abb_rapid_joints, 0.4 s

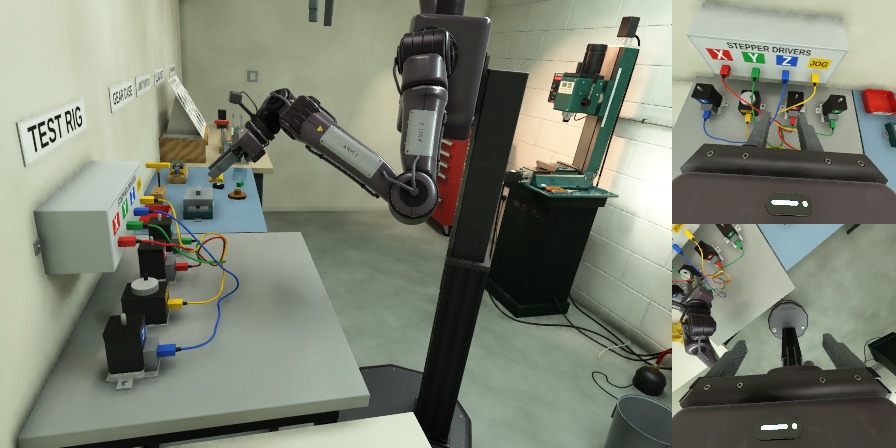R joints 165 -2 -120 83 -80 78 160, 375 24 644, 0 0 -100, 0 -100 0, 110. L joints -11 30 10 130 -30 -80 68, 487 364 298, 62 37 -69, 51 -86 0, 38. Torso joints 923. Base. Camera -16 1173 559, 23 -90 -37, -95 -28 8
T_ROB_R: MoveAbsJ [165.1,-1.7,-119.7,83.1,-80.2,77.8,159.6], vmax, fine, tool0;
T_ROB_R: g_MoveTo 110.0;
T_ROB_L: MoveAbsJ [-11.2,29.7,10.1,129.7,-29.8,-80.5,68.3], vmax, fine, tool0;
T_ROB_L: g_MoveTo 37.7;
Set_torso [922.7];
Set_base [0.0,0.0,0.0];

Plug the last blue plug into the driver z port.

Stop;
